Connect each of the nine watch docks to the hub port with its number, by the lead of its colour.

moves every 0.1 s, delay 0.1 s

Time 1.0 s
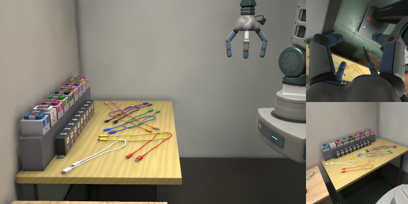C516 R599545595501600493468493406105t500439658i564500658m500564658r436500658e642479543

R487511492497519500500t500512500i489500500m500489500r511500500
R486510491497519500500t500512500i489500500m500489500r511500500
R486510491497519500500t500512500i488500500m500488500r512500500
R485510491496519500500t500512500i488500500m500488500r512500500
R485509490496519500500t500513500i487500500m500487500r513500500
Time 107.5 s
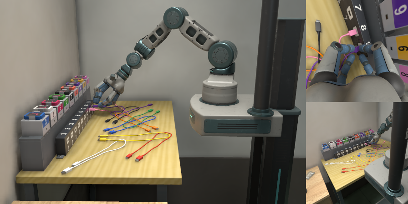C516 R436605619435573481454481587024t500478657i521500657m500522657r478500658e527506620

R500501496516496504500
R500501496516495503500
R500501497516495503500
R500501497514496503500
R500500498509498502500
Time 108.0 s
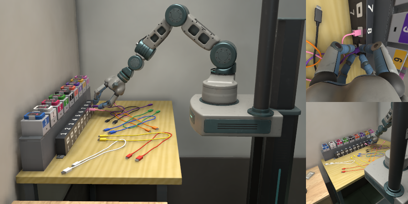C516 R436605618430572496449454573024t500478657i521500657m500522657r478500658e528504613

R500500499504499501500
hold
hold
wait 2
R500501500
hold
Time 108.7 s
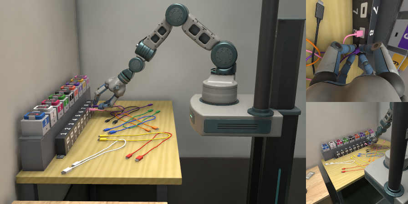C516 R436605618429571499449450570024t500478657i521500657m500522657r478500658e528504612

hold
hold
R501500499500502500500t500505500i496500500m500495500r505500500
R502500499500504500500
Rt500505500i496500500r506500500
Rt500505500i495500500m500495500r506500500
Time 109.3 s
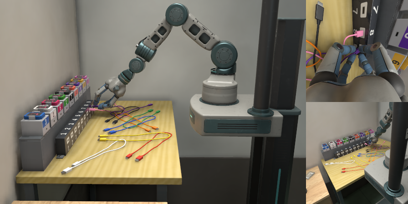C516 R437606617429571502451450571015t500483657i518500657m500518657r482500658e528503611

Ri495500500m500496500
Rt500505498i493500497m500493497r508500496
R498501499t500509495i487500493m500487493r515500492
R495502499t500508496i490500495m500490495r513500493
R494501500i493500497m500493497r511500495
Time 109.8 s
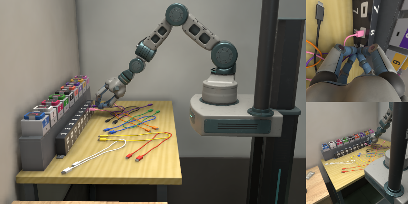C516 R437606617430571501451450571004t500487657i511500655m500510655r486500657e527504611

R493500500i493500497m500493497r512500494
R492500500t500508497i492500496m500492496r513500494
R491500500
R490500500t500507497i493500496
R490500500i494500497m500494497r512500494
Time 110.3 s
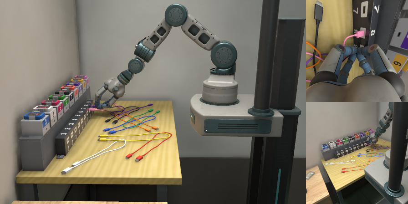C516 R436607617430571501451450571004t500487657i511500655m500510655r486500658e526504611

R491499500t500506497i495500498m500495498r510500495
Rt500505497i496500498m500496498
Rt500505498i497500499r509500496
Rm500497498
R493500500t500506497i495500497m500495497r510500495
R496500500t500506497e503503499
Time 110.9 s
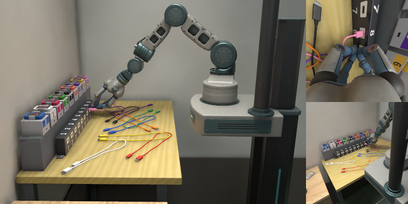C516 R435607617430572501451450571005t500486657i511500656m500510655r486500658e526504611

R500500500i496500498m500495498
R501500500t500502498i499500499m500499499r505500496
R500500500t500496500i506500501m500507501r498500499
Rt500491501i511500502m500511502r492500500
R500500501t500491501m500511502r492500500
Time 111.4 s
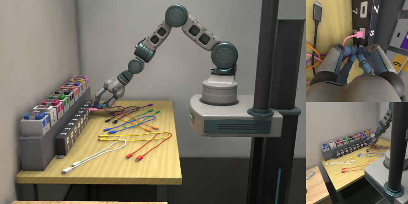C516 R435606617429571501451450571009t500485657i513500656m500513656r484500657e527505610

Rr493500501
Rt500498500r497500500
hold
Ri501500500
hold
hold
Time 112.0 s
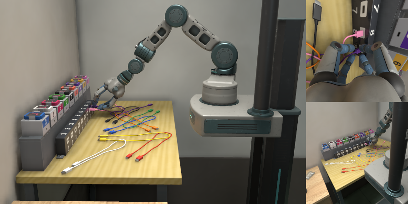C516 R436606618429571501451450571026t500477657i522500657m500523657r477500657e527505611

hold
R501499499
R504497499
R506494500
R510491500
R513490499
R515488498
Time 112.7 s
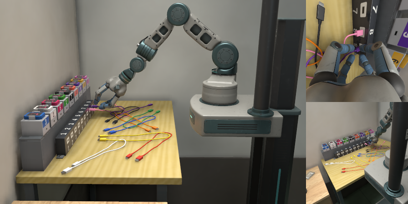C516 R439604618429571502451450571026t500477657i523500657m500523657r477500657e531501610

R515488499
R513490500
R510492500
R506496500
hold
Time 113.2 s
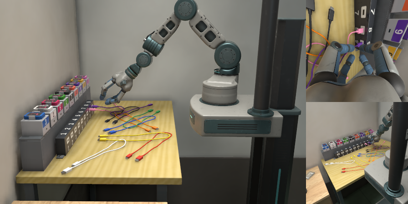C516 R446598617429571502451450571026t500477657i523500657m500523657r477500657e538497609

R500500500
hold
hold
hold
R505497500499499499500t500502499i497500499m500497499r502500499
R510494498497496498500t500508497i488500495m500488495r511500496
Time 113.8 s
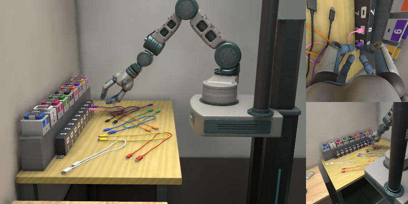C516 R446598617430571501451450571026t500478657i522500657m500522657r478500657e538497610

R513492496496493497500t500502499i496500499m500496499r503500499
R512491494495490495500t500508496i488500494m500488494r512500494
R509491490494488493500t500499501i501500501m500501501r500500501
R505492488494486492500t500505498i492500496m500492496r508500496
R502494488495485492500t500496503i507500504m500507504r494500504
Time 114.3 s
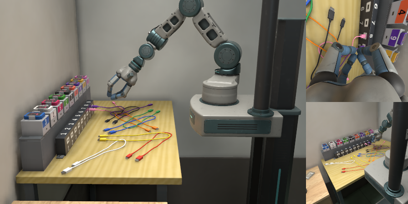C516 R452594613439577482434462565010t500484655i513500654m500513654r486500654e542494614

R499497488495485491500t500501500i499500500m500499500r501500500
R497500488496486491500t500495503i507500504m500507504r493500504
R496502489497486490500t500499501i501500501m500501501r498500501
R497506491498486491500t500498500i502500501m500502501r497500501
R497509493498487492500t500498500i503500501m500503501r497500501
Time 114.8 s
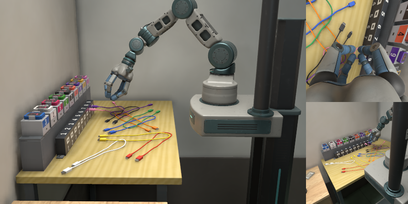C516 R452594606459584464414478546016t500481657i517500656m500517656r483500656e533497619

R497512495499490493500t500497500i505500501m500505501r496500501
R498512498500493494500
R499511499500495496500t500499501
R499508500500497498500
R499505500
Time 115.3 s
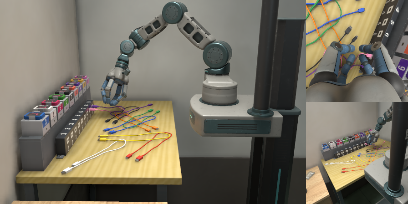C516 R451600605472587459407487535024t500479658i521500657m500521657r479500657e525502621

hold
R500500500500500500500
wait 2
R499502496498500501500e502505501
R497505492496500502500
R496511489492500504500
